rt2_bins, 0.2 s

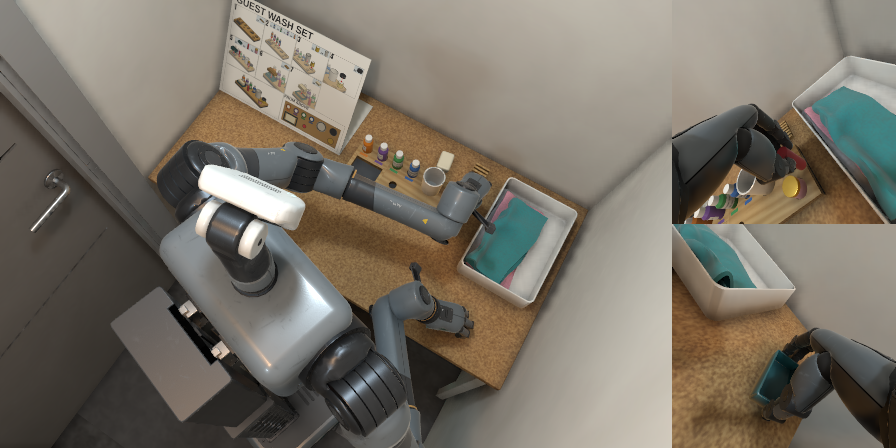R 379 -211 29, -1 0 -100, 63 -78 0, 75, tips 17 1 124, 28 93 125, 6 94 125, -16 88 121. L 608 -52 130, 1 0 -100, -97 -23 0, 12, tips 17 -32 123, 25 -60 125, 6 -60 125, -13 -54 121. Base. Camera -6 -244 1408, 24 27 -93, 76 -66 0

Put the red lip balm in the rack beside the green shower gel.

0 128 128 128 128 128 128 94 128 128 128 128 128 128 128 128 128 128 128 128 115 146 130 128 128 128 255 128 128 128 128 128 128 128 128 128 128 128 128 128 128 128
